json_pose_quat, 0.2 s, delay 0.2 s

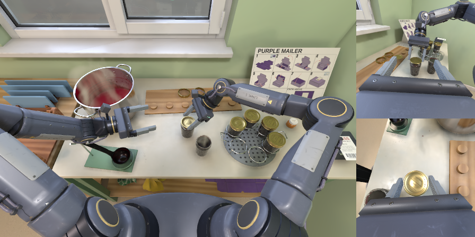R 489 -46 114, -14 59 -80, 97 23 0, 66. L 437 113 214, 36 -92 -15, -93 -36 0, 96. Base. Head 0 54. Camera 46 0 755, 58 0 -82, 0 -100 0
{"right": {"position": [0.489, -0.046, 0.114], "rotation": [0.250, -0.587, -0.743, -0.199], "gripper": 0.066}, "left": {"position": [0.437, 0.113, 0.214], "rotation": [0.368, 0.626, -0.428, 0.538], "gripper": 0.096}, "base": [0.000, 0.000, 0.000], "head": [-0.001, 0.951]}

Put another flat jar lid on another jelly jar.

{"right": {"position": [0.489, -0.046, 0.115], "gripper": 0.084}, "left": {"position": [0.436, 0.113, 0.214]}, "head": [0.002, 0.950]}
